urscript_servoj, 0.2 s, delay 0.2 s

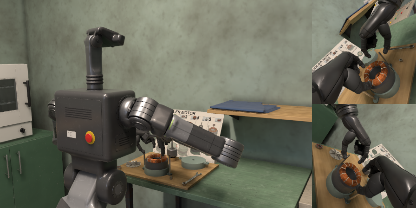R joints 48 51 -71 137 17 -51 44, 376 -48 148, 36 22 -91, 61 68 41, 28, tips 15 17 124, 15 76 125, 7 43 74, -10 41 66, -21 39 60. L joints 37 44 -59 135 20 -57 39, 381 34 142, 30 -25 -92, -68 62 -39, 28, tips 15 -17 124, 15 -76 126, 6 -44 74, -10 -41 66, -21 -40 59. Torso joints 322. Base. Camera -832 -853 595, 82 56 -15, 56 -83 -2
servoj([0.8349, 0.8901, -1.2448, 2.3902, 0.2915, -0.8951, 0.7705]) # right
rq_move(182) # right
set_thumb([0.015, 0.017, 0.124]) # right
set_index([0.015, 0.076, 0.125]) # right
set_middle([0.007, 0.043, 0.074]) # right
set_ring([-0.010, 0.041, 0.066]) # right
set_little([-0.021, 0.039, 0.060]) # right
servoj([0.6458, 0.7624, -1.0293, 2.3514, 0.3553, -0.9966, 0.6726]) # left
rq_move(181) # left
set_thumb([0.015, -0.017, 0.124]) # left
set_index([0.015, -0.076, 0.126]) # left
set_middle([0.006, -0.044, 0.074]) # left
set_ring([-0.010, -0.041, 0.066]) # left
set_little([-0.021, -0.040, 0.059]) # left
set_torso([0.322])
set_base([0.000, 0.000, 0.0000])

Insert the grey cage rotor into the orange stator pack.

servoj([0.9602, 1.0801, -1.2047, 2.3441, 0.4940, -0.8080, 0.6495]) # right
set_little([-0.021, 0.039, 0.059]) # right
servoj([0.7521, 0.6491, -0.9517, 2.1491, 0.4939, -1.0621, 0.7922]) # left
rq_move(180) # left
set_thumb([0.015, -0.016, 0.124]) # left
set_index([0.015, -0.077, 0.125]) # left
set_middle([0.006, -0.043, 0.074]) # left
set_ring([-0.010, -0.040, 0.066]) # left
set_base([0.000, 0.000, -0.0001])
